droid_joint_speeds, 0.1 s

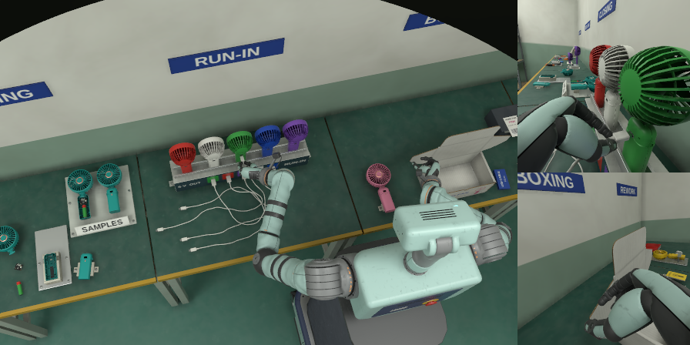R joints 8 40 -31 144 117 126 -96, 391 -248 255, 75 25 -62, 31 -95 -1, 14, tips 13 21 105, 13 58 105, 6 37 62. L joints 23 28 -23 91 124 100 -75, 560 352 165, 77 8 -63, 5 -100 -6, 0, tips 12 -33 104, 14 -47 105, 5 -38 52. Torso joints 373. Base. Camera -229 516 1894, 39 -11 -91, -23 -97 2

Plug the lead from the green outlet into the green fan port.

[0.00, 0.00, 0.00, -0.01, 0.01, 0.00, 0.00, 0.83, 0.000, 0.000, 0.000, 0.000, 0.000, 0.000, 0.000, 0.000, 0.000, 0.05, -0.02, 0.01, -0.09, 0.03, -0.06, 0.03, 1.00, 0.000, 0.000, 0.000, 0.000, 0.000, 0.000, 0.000, 0.000, 0.000, 0.000, 0.000, 0.000, 0.00]
